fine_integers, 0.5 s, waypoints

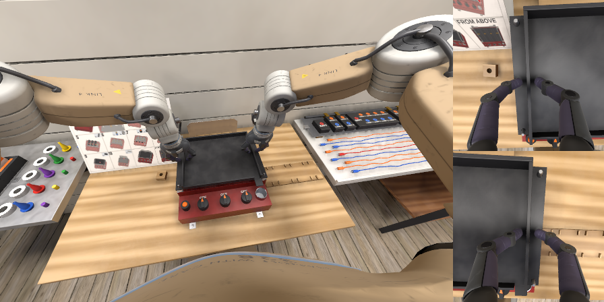R 473 -182 974, 25 0 -97, 0 -100 0, 20, tips 0 -19 146, 0 18 147. L 473 103 974, 25 -1 -97, 0 -100 1, 21, tips 0 19 146, 0 -18 147. Base. Camera 94 -12 1455, 63 -10 -77, -15 -99 0
47251,-18203,97413,31156,54,4017,2023,0,-1866,14589,0,1817,14665,47274,10290,97355,31089,17,3945,2055,0,1879,14621,0,-1835,14659,0,0,0

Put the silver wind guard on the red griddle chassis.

41176,-22016,103183,31249,24,2329,4465,0,-3129,14593,0,3016,14682,47205,10303,103072,31089,20,3948,1584,0,1629,14624,0,-1591,14657,2,-10,-2
